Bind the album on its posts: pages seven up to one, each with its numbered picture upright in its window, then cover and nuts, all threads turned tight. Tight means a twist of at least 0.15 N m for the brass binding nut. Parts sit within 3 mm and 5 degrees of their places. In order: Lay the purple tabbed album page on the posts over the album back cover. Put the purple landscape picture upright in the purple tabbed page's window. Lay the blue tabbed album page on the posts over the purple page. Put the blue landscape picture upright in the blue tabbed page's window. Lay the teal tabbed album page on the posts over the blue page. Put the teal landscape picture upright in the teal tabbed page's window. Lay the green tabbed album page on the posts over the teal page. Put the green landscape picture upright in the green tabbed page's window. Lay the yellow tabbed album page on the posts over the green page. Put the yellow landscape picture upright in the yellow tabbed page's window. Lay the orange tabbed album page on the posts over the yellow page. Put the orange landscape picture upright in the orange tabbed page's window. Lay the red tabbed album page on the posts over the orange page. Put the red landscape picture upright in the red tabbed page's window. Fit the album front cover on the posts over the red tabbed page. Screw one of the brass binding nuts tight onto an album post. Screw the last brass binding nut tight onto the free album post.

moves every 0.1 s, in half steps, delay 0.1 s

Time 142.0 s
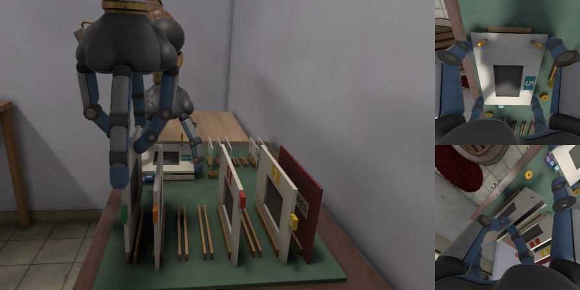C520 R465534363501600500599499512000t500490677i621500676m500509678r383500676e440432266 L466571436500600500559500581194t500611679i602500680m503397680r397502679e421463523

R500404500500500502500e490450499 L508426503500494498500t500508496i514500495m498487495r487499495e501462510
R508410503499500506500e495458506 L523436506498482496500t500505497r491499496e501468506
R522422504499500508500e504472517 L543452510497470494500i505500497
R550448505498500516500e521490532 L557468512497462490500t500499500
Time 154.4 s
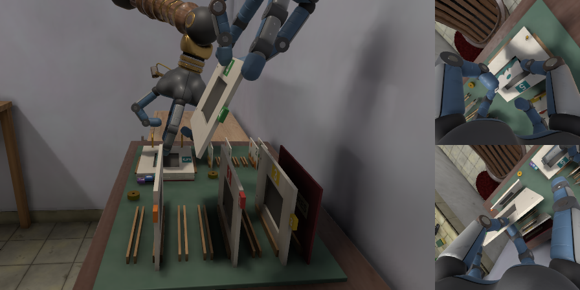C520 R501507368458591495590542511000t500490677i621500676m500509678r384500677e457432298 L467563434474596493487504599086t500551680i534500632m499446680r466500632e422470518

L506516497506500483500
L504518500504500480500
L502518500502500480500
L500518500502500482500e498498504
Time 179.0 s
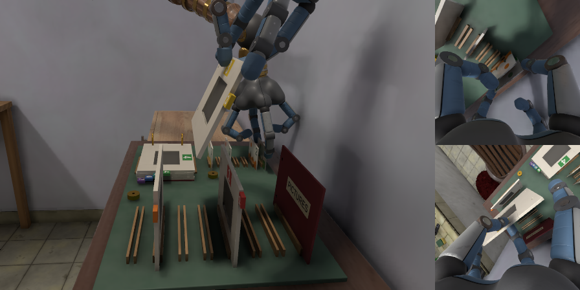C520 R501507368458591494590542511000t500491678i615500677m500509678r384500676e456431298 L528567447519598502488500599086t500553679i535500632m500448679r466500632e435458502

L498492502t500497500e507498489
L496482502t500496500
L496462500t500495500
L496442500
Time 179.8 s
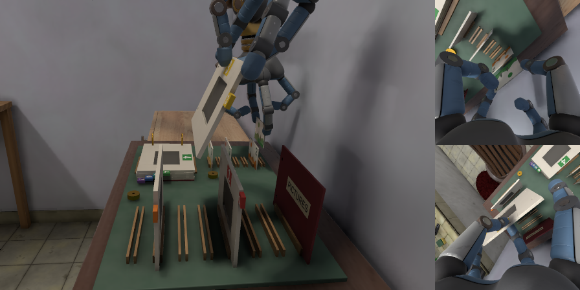C520 R501507368458591494590542511000t500491678i615500677m500509678r384500676e456431298 L522549447517599502487500599085t500551680i535500632m500447680r466500632e433446508

L410488491499500512500e487490527
Rm501470478r500500501e505506513 L403496490498500516500e486490523
L399500488498500518500e488496519
L397502485498500518500e488504519
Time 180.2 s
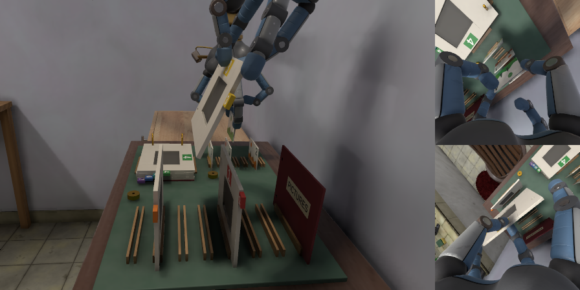C520 R501508368458591494590542511000t500490678i615500677m500509678r384500677e456431298 L502548444507600501487500599085t500551680i535500632m500447680r466500632e428442515

Re505502513 L401506482498500520500e493510511
L402514474497500526500e500520502
L407520470497500530500e507528491
L413522469497500530500e512532483
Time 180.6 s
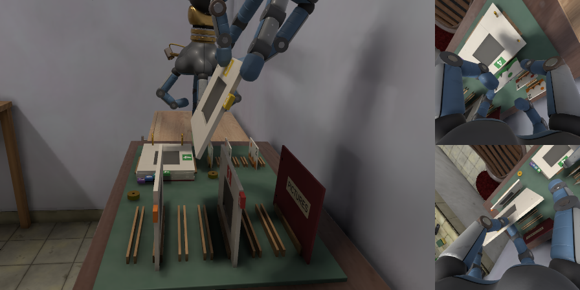C520 R501507368458591494590542511000t500490678i615500677m500509678r384500677e456431298 L480550438491600499487500599085t500551680i535500632m500447680r466500632e427444517

L424526472497500528500e510536485
L442526478498500522500
L465524486499500514500
L483520494
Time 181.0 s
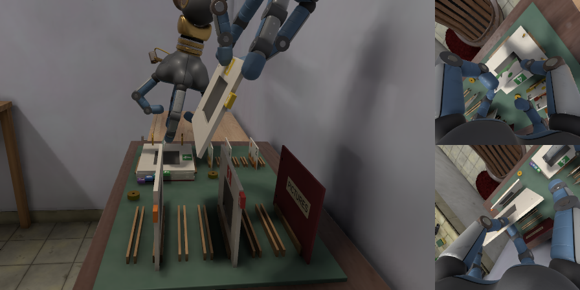C520 R501508368458591494590542511000t500490678i615500677m500509678r384500677e456431298 L468556433475597497487500599085t500551680i535500632m500447680r466500632e428450515

L494510497
hold
hold
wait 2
L498504504496500502500
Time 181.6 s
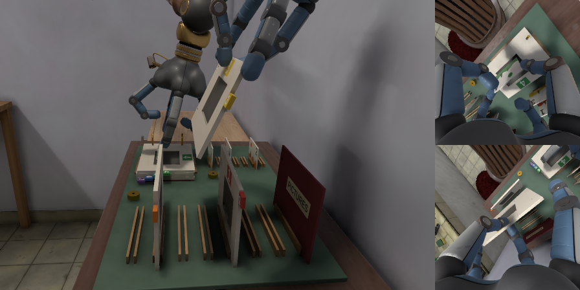C520 R501507368458591494590542511000t500490678i615500677m500509678r384500677e456431298 L467558433475597497487500599085t500551680i535500632m500447680r466500632e428452515

L497510506492500503500
L497514506491500505500
L497514506493500505500
L497510506
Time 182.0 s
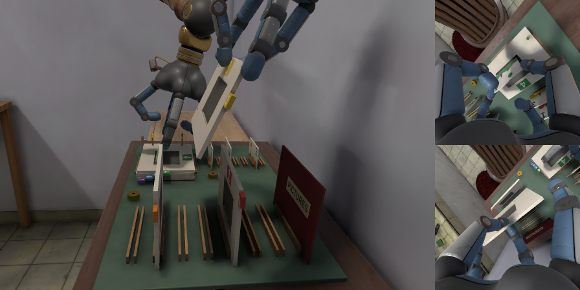C520 R501507368458591494590542511000t500490678i615500677m500509678r384500677e456431298 L467560434472596492487505599085t500551680i535500632m500447680r466500632e426456517

L498504504
L500502502502502496500
L502504498507500493500
L504508496509500489500
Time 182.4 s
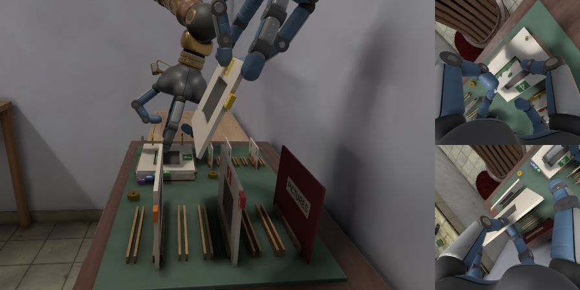C520 R501507368458591494590542511000t500490678i615500677m500509678r384500677e456431298 L467562435473596492488504599085t500551680i535500632m500447680r466500632e427456517

L506512497507500487500e512488485
L506516497506500484500
L506518499504500482500
L504518500502500482500
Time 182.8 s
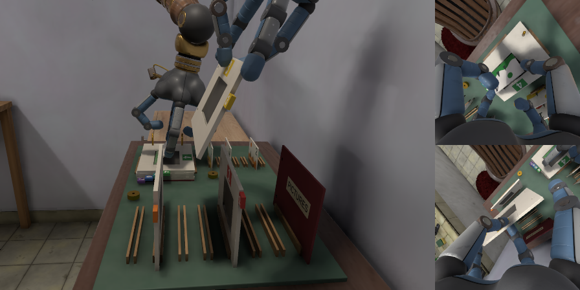C520 R501507368458591494590542511000t500490678i615500677m500509678r384500677e456431298 L470565434483598498488500599085t500551680i535500632m500447680r466500632e428454515

L500518502502500482500
L498512500501500486500
L498508500501500492500
L498504500500500496500
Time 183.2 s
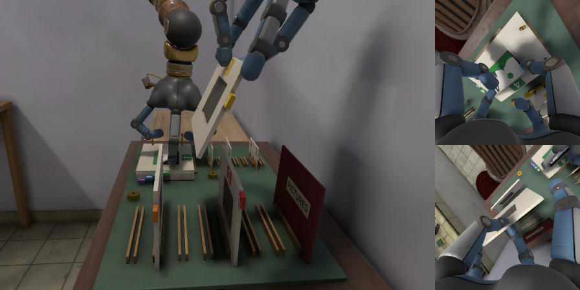C520 R501507368458591494590542511000t500490678i615500677m500509678r384500677e456431298 L471569434494600499488500599085t500551680i535500632m500447680r466500632e427454516

hold
Lt500502498
hold
Lt500504499m500496500
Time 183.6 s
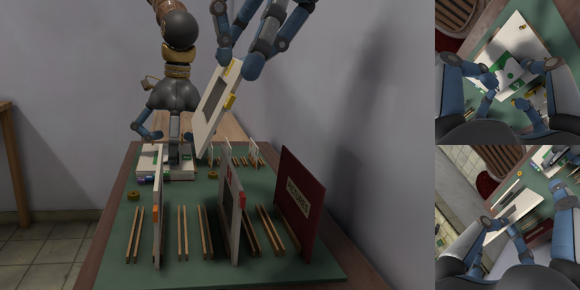C520 R501507368458591494590542511000t500490678i615500677m500509678r384500677e456431298 L471569434495600499488500599086t500553679i535500632m500448679r466500632e427454517

Lt500507501
Lt500510502m500495501
Lt500504501m500494501
Lt500499500m500494501
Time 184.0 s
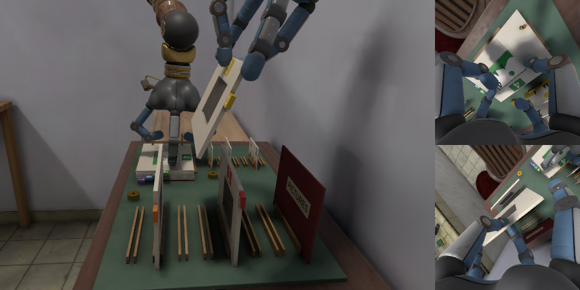C520 R501507368458591494590542511000t500490678i615500677m500509678r384500677e456431298 L471569434495600499488500599097t500562680i535500632m500446679r466500632e427454517

hold
Lm500495501
Lm500495501
hold
Lm500495500
Lm500496500
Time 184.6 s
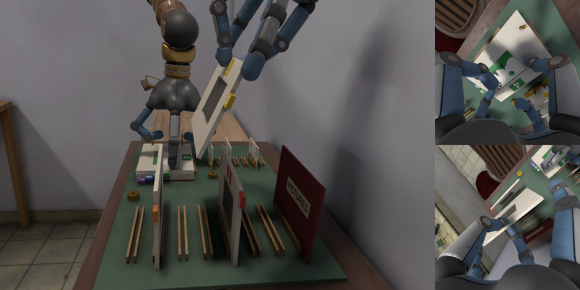C520 R501507368458591494590542511000t500490678i615500677m500509678r384500677e456431298 L471569434495600499488500599100t500560679i535500632m500440680r466500632e427454517

hold
Lm500498500
L498498500
L498490500500500498500m500499500
L498482500500502496500
L496468500501510490500t500499500
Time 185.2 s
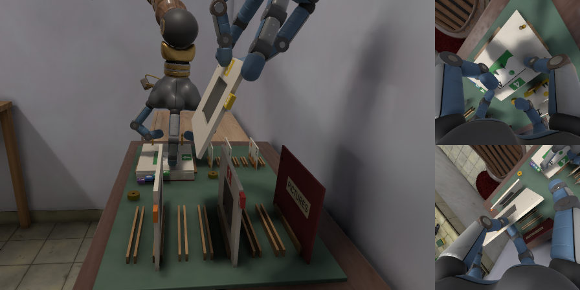C520 R501508368458591494590542511000t500490678i615500677m500509678r384500677e456431298 L471567434496600499489500599102t500559679i535500632m500439680r466500632e427453517

L494460499504520480500t500498500e500462502
L490458497507530469500e500450502
L481460492512536461500m500499499
L465466484514540457500t500499499
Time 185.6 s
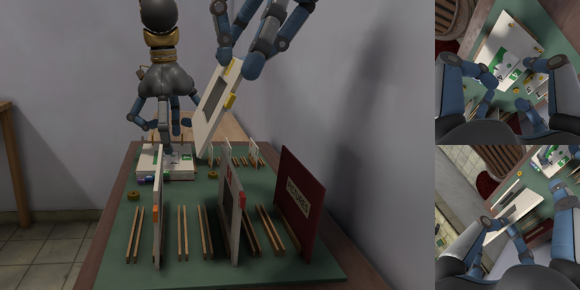C520 R501508368458591494590542511000t500490678i615500677m500509678r384500677e456431298 L470559434518598504509494599100t500558680i535500632m500439679r466500632e426442519

L452472475519540456500
L443476470521536456500
L443480468519532456500
L453484473516526465500
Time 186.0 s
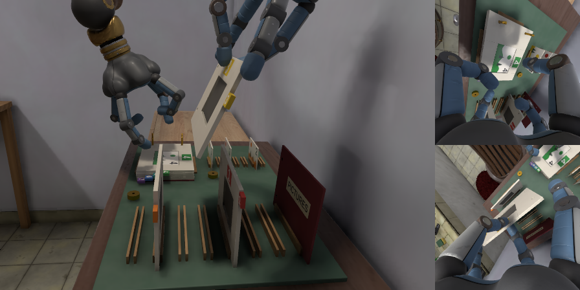C520 R501507368458591494590542511000t500490678i615500677m500509678r384500677e457431298 L460553428551586508531473591100t500557679i535500632m500438679r466500632e430441512

L466488482513518475500
L483494492507510487500
L492498497
hold
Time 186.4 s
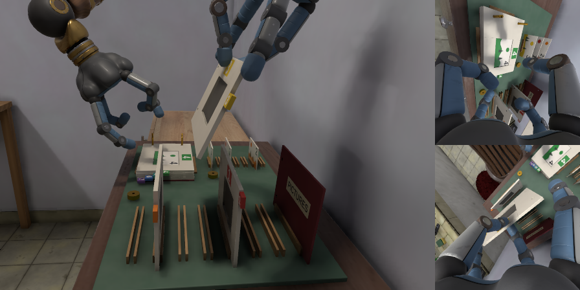C520 R501507368458591494590542511000t500490678i615500677m500509678r384500677e457431298 L456551425561579507536464586100t500557679i535500632m500438679r466500632e434443507

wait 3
Lt500505501i502500505m500496501r498500505
Lt500525503i519500526m500477502r481500526
Lt500552496i559500539m500450495r441500540
Lt500565484i584500527m500439486r416500527
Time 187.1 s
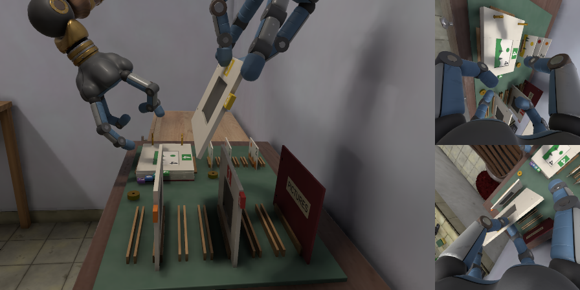C520 R501507368458591494590542511000t500490678i615500677m500509678r384500677e457431298 L456551425561579508536464586131t500574681i545500650m500424681r456500650e434443506

Lt500552479i582500502m500448481r418500502
Lt500528484
Lt500511492i522500490r478500491
Lr493500496
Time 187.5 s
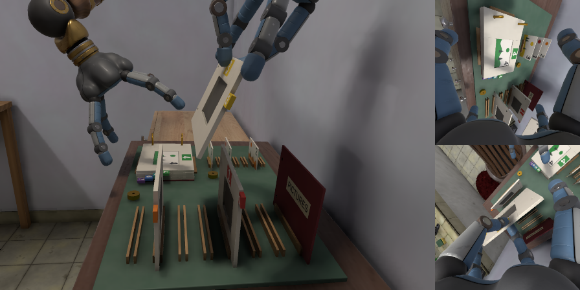C520 R501507368458591494590542511000t500490678i615500677m500509678r384500677e457431298 L456551425561579508536464586196t500627667i634500664m500365663r366500664e434443507

Lt500504495m500498499
L498498500500500498500t500491507i498500500m500502501r501500500
L499488494t500486512i491500504m500509505r508500504
L501474486502502496500t500488510i487500508m500513508r513500508
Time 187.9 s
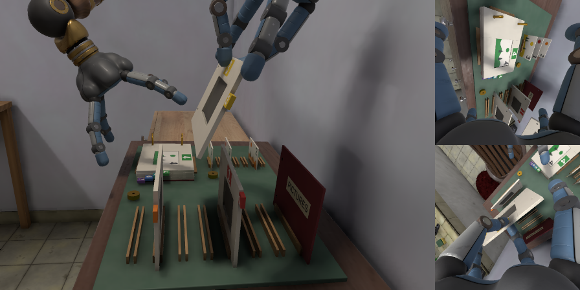C520 R501507368458591494590542511000t500490678i615500677m500509678r384500677e457431298 L456551425561579508536464586196t500630665i635500663m500364663r363500662e434443506

R498498504 L507452475505504490500t500490507i487500508m500512508r513500508e516466465
R495498510 L512430461507506487500t500498501i488500508m500509506r510500507
R493498527 L515416453510508485500t500499501i495500504m500507505r507500505
R490500553502498500500 L515410451510508485500t500499501i496500503m500506504r506500504
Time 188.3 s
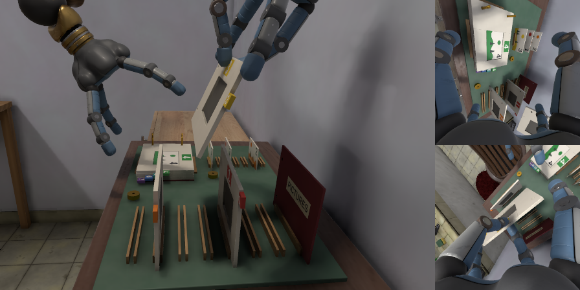C520 R501507369458591494590542511000t500490678i615500677m500509678r384500677e457431300 L459538418567574509536458583196t500620673i620500672m500378671r377500671e438434497

R486502579 L517410453508506485500t500500499i500501500m500502501r502500501e512444447
R484502597 L519414456508506483500t500495501i491500504m500510504r510500504
R481502607500500502500e521514589 L526432462508506479500t500500499i499500501m500501501r501500501
R481502607500498502500e517512592 L537458472506504477500t500499501i495500502m500506502r505500502
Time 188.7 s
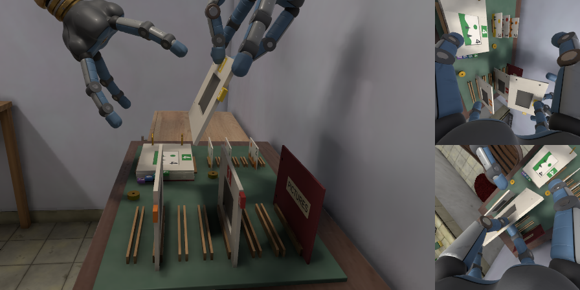C520 R498508387457590495590543512000t500490678i615500677m500509678r384500677e461434314 L464519408576564510535448578196t500617673i616500675m500385675r385500675e441423485

R484502593e512512582 L552490485507502473500t500492504i485500505m500515505r515500505
R486502573e509514567 L563516494505502470500t500501500i501500500m500499499r499500500
R491500545e504510543 L564528501503502474500t500502500i506500498m500493498r493500498
R494498519 L558530504502500482500i510500496m500489496r490500496
